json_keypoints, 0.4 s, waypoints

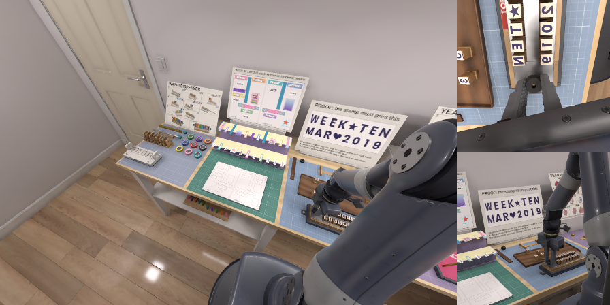R 400 -75 48, 0 0 -100, -97 -23 0, 23. Base. Camera 16 181 686, 65 24 -72, 35 -94 0
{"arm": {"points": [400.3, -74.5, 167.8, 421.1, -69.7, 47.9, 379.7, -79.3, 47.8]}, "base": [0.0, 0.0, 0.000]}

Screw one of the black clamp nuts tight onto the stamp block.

{"arm": {"points": [400.8, -74.2, 167.5, 408.7, -80.5, 47.5, 392.8, -68.2, 47.5]}, "base": [0.0, 0.2, 0.000]}
